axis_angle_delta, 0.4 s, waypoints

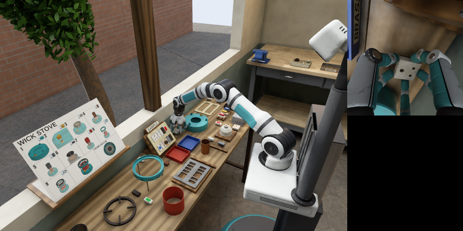R 700 -309 27, 14 -2 -99, 68 -72 11, 48, tips 0 -31 146, 29 -10 147, 19 26 146, -19 26 146, -30 -10 146. Base. Camera 134 960 1056, 35 -76 -54, -92 -39 -5

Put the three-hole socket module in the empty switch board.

position: 0.0 0.0 0.3; gripper: 3.1; thumb: 0.0 0.9 -0.3; index: -1.2 0.4 -0.5; middle: -0.8 -1.1 -0.5; ring: 0.8 -1.0 -0.5; little: 1.1 0.4 -0.4
